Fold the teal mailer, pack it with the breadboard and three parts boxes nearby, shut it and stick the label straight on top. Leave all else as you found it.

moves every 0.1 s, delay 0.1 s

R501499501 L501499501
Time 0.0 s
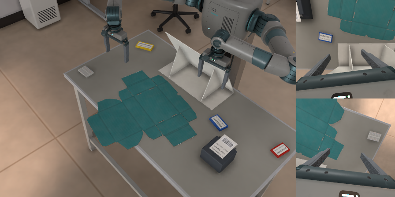C549 R457782571500600500423500563128e462726655 L580784526500600500423500563128e656730492

B503502498
B511507494
B522514488
B533521483
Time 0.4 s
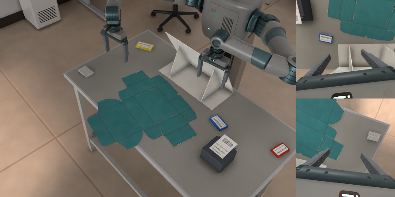C549 R455781571500600500423500564128e462726654 L578783524500600499423500564128e654730489

B541526479
B547528476
B549529474
B548530474
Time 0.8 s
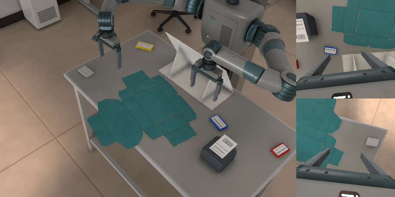C549 R447782559500600500428500569128e460726644 L566784504500600500428500569128e642730468

B545528476
B540524479
B531519483
B521514489
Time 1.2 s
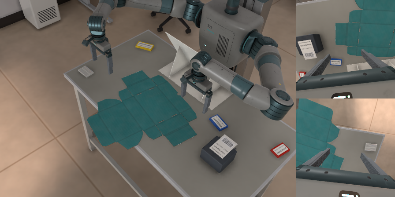C549 R438782550500600500433500574128e457726634 L553784487500600500433500574128e625730444

B511507495
hold
hold
hold
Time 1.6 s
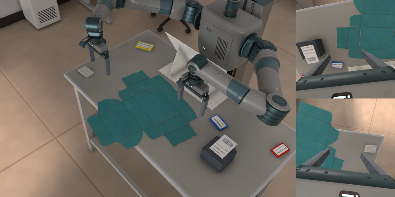C549 R436781548500600500434500575128e455726631 L550784484500600500434500575128e620730437

hold
hold
hold
hold
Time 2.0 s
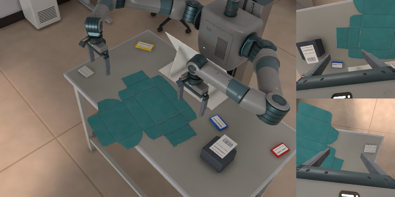C549 R436782548500600500434500575128e455726630 L550784483500600500434500575128e620730437

hold
hold
hold
hold
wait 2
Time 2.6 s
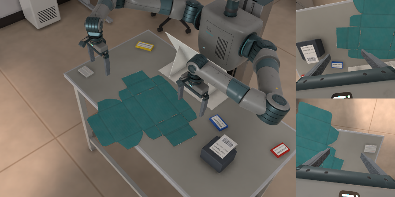C549 R436782548500600500434500575128e455726630 L550784484500600500434500575128e620730437

Re499498498 L501500501e499499499
R501500501e499496498 Le499497499
Re498493499 Le499495499
Re498493499 Le499495498
Re498491498 Le500493498
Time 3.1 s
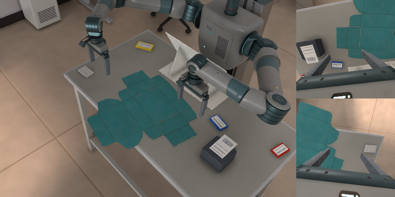C549 R436782548500600500434500575128e455725631 L550784484500600500434500575128e620729437

Re498490498 Le500492498
Re498488498 L501500500e500491498
Re498487498 Le500490498
Re498486498 Le500490498
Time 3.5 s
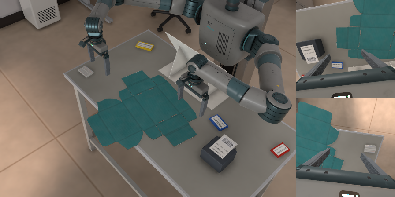C549 R436782548500600500434500575128e455721631 L550784484500600500434500575128e620726436

Re498486498 Le500490499
Re498487498 Le500490499
Re498487498 Le499490499
Re498486497 Le500489499
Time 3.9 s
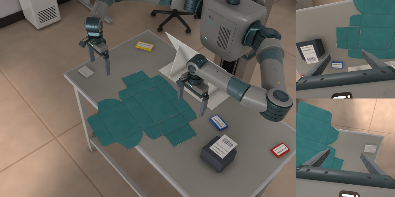C549 R436782548500600500434500575128e454716631 L550784484500600500434500575128e620722436

Re499485497 Le499488499
Re499487497 Le500490500
Re499489497 Le500491500
Re499488497 Le500491500
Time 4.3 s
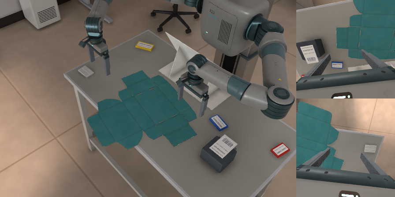C549 R436782548500600500434500575128e454711632 L550784484500600500434500575128e620718436

R501498500e499489496 L501498501e499491500
Re499490496 Le499492500
hold
Re500494497 Le500495500
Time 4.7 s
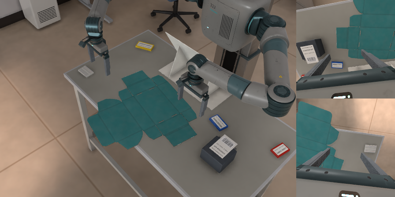C549 R436782548500600500434500575128e453707631 L550784484500600500434500575128e620715436

R501498500
hold
hold
hold
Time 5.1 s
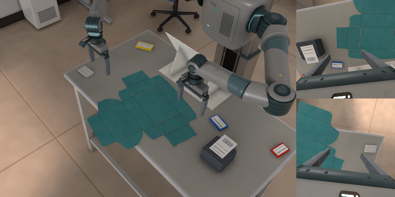C549 R436782548500600500434500575128e453706631 L550784484500600500434500575128e620714436

R520510498500502500479 L491509506500502500479
R539521495499503500460 L481519511501503501460
R554531493499504499460 L473528516501504501472
R559533492498505499469 L470531517501505501476
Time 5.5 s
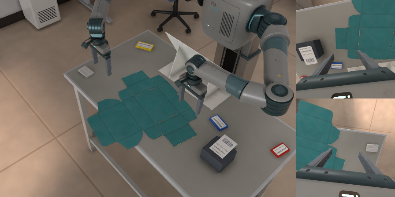C549 R441785547500600500435500576095e453707631 L547787485500600500435500576088e617715436

R561534492498505499500 L469532518501505501500
R562534491498505499479 L470532518501505502479
R563534491499505498500 L470531518501505502500
R563534491499505498478 L470532517501505502479
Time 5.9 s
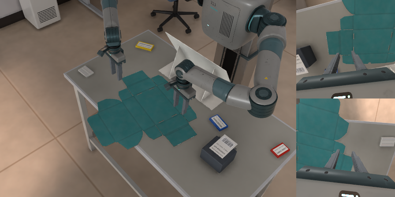C549 R460796545501600498440502580043e453713630 L537797490500600502439498579043e606722440

R562534491498505499500e503521476 L469532517501505502500
R562534491498505499479 L469532518501506502478
R561533491498505499500 L469532518501506502500
R559532492499505498500 L472530517501505502500
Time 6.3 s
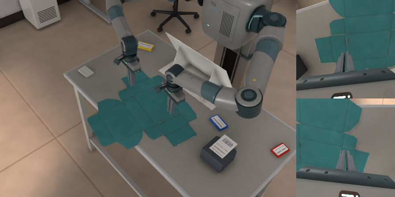C549 R479808542501600497444503583000e454720623 L527808496498600503444496583000e597729445

R542522494 L480521512
R524512497499502499500 L489511506
hold
hold
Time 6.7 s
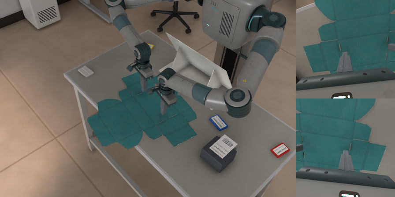C549 R494816540503600496448505585000e456727616 L519816500497600504448495585000e590735449

L501499501
hold
hold
hold
L502498500
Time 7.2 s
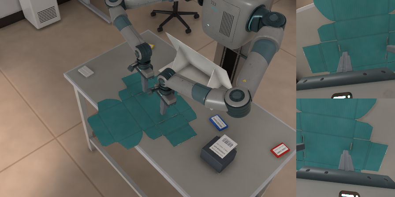C549 R495816540503600495448505585000e456727616 L519816500497600504448495585000e590735450

R501498501
hold
hold
L501499501
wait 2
R502510499 L501510500
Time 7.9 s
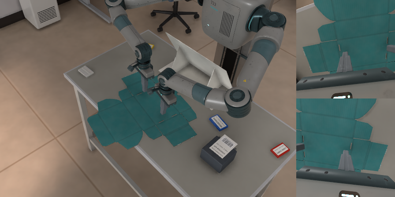C549 R495816540503600495448505585000e456727616 L519816500497600504448495585000e590735449

R502519499 L501520500500501500500
R502525499 L501525500
R501522499 L500521500
R501514499 L500514500
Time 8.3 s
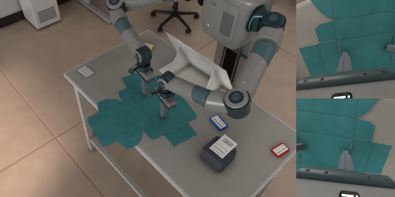C549 R495822539503600496448505585000e456730615 L519822500497600504448495586000e590738450

L501507500
hold
hold
R493503493500498500500 L496503495500498500500
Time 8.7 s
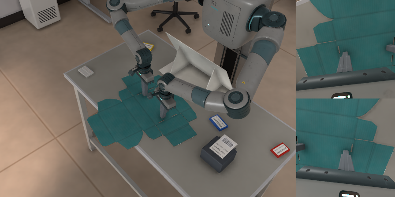C549 R495824539503600495448505585000e457732615 L519824500497600504449495586000e590739451

R485503486500496500500 L490503489500495500500
R476503478500494500500 L485503484500493500500
R473503476500493500500 L482503482500493500500
R472503475499493500500 L481503481500493500500
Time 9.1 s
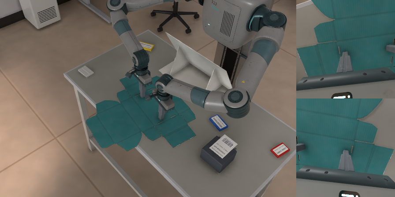C549 R491824535503600496445505583000e457731613 L516824497497600504444495583000e589739451

R473503476499493500500 L482503482500493500500
R473503476499493500500 L482503481500493501500
R472503476499493501500 L482503482500493501500
R473503476499493501500 L482503482500493501500
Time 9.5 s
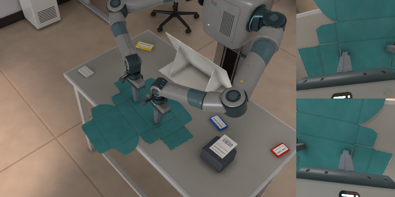C549 R482824527504600496438505579000e458730608 L510824491497600504438495578000e587739452

R475503477499494501500e504498482 L484503483500494501500
R482503483499495501500 L488503488500495501500
R489503490 L493503493
hold
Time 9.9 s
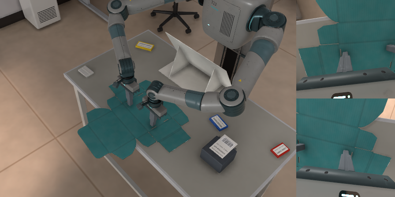C549 R475824521504600496433505574000e459730603 L506824487497600504433495574000e585739453

hold
hold
hold
R493503492 L497503495
R485503483 L493503491
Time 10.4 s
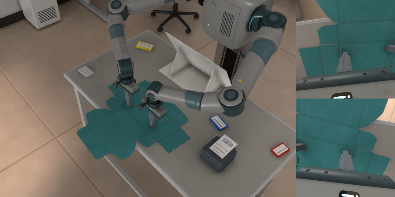C549 R474824520503600496433505574000e459729602 L505824486496600504433495574000e585739453

R478503476 L490503488
R477503474 L490503487
R483503480 L492503490
hold
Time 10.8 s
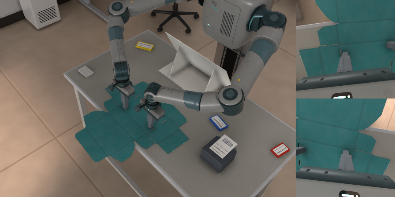C549 R469824514504600496433505574000e461730597 L502824483496600504433494574000e584738454

hold
hold
hold
R503488508 L509490500499501500500
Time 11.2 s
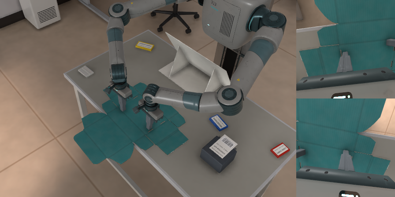C549 R466824511503600496433505574000e462730595 L501824482496600504432494574000e583738454

R506476520500501500500 L520479500
R512474538 L535476501499501499500
R517480553501502501500 L547479503499502499500
R520491562 L556488504
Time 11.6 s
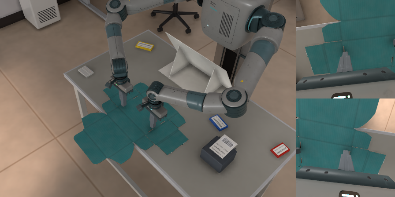C549 R468818518503600496433505574000e459727600 L508819481497600503433496574000e587736451

R520497565502502501500 L559495503499502498500
R520499565502502501500 L561499502499502498500
R520500566 L561500502499502498500
R521500567502502501500e497496550 L558503502499502498500
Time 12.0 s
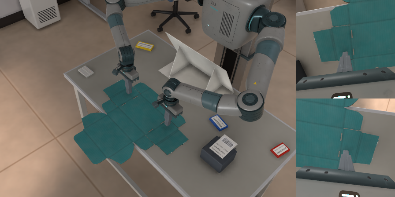C549 R474817539501600497435503576000e455724618 L527817483498600501435498576000e601734444

R521501564 L553506502
R517509552502501500500 L542513503499501498500
R513519537502501500500 L531518502
R508524520 L518520502
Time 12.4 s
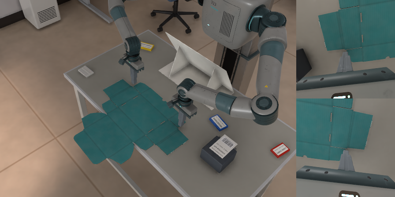C549 R480819559500600499436501577000e454724635 L543820483499600500436499577000e614734440

R504522509 L509519501
R502514503 L503512500
hold
hold
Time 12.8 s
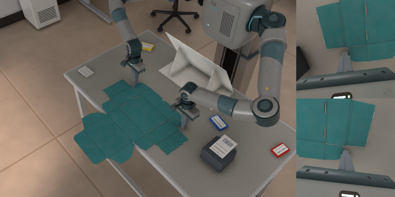C549 R481825562500600500436500577000e455727637 L546825484500600500436500577000e616737440

hold
R502502499 L500502502
R503502498 L498502504e494499501
R504501496 L497501506
R505500495 L496500507
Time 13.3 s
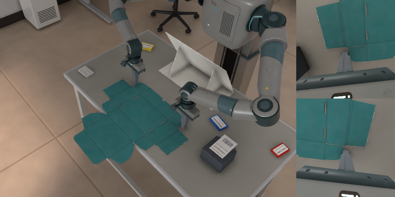C549 R481825562500600500436500577000e455727637 L546825484500600500436500577000e616737440

R505500495
R504499496 L497499505
R504494496 L498495504
R505489496 L498489504
